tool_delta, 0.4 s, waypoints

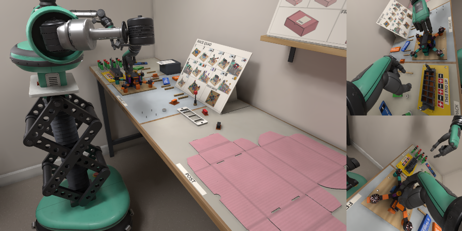R -251 384 1263, 1 100 1, -60 0 80, 22, tips 15 29 124, 24 65 125, 6 65 126, -10 40 66, -22 39 60. L -361 309 1522, 1 100 0, -92 1 39, 21, tips 15 -22 125, 15 -72 125, 6 -44 75, -10 -40 66, -21 -39 60. Base. Camera 494, 0 47 88, 100 1 0

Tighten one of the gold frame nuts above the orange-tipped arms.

R501503518492501499499t500500500i500499500m501500500r500500499l500500500 L501500500500500500501t500500500i500500500m500500501r500500501l500500500 B500500500
